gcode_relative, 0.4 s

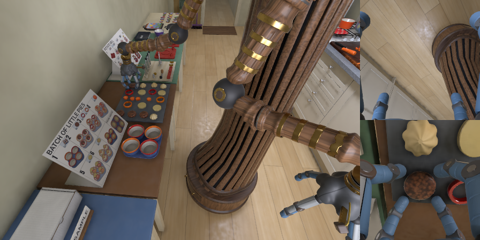R 536 -608 35, 0 0 -100, 91 42 0, 70, tips 0 -45 179, 44 0 179, 0 44 179, -44 0 179. L 110 588 224, 0 0 -100, 97 -25 0, 195, tips 0 110 179, 110 0 179, 0 -110 179, -110 0 179. Base. Camera 580 623 841, -23 -66 -72, -94 34 -1

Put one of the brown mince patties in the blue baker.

T1 G91 G1 X0.0 Y0.0 Z0.0 A0.0 B0.0 C0.0 S58.0
T1 M100 (thumb) 0.0 6.1 0.0
T1 M100 (index) -7.0 0.0 0.0
T1 M100 (middle) 0.0 -7.0 0.0
T1 M100 (ring) 7.0 0.0 0.0
